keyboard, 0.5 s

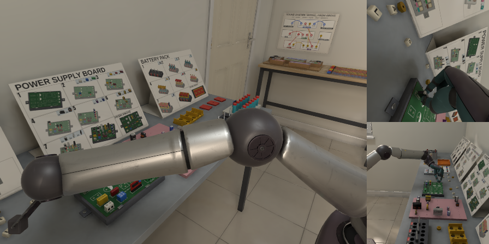R -257 424 457, 31 81 50, -78 -8 61, 0, tips 15 39 124, 16 55 126, 7 45 63, -10 43 56, -22 42 51. Base. Camera 1251, 1 45 89, 100 -2 0

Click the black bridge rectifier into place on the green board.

> f1 w1 i1
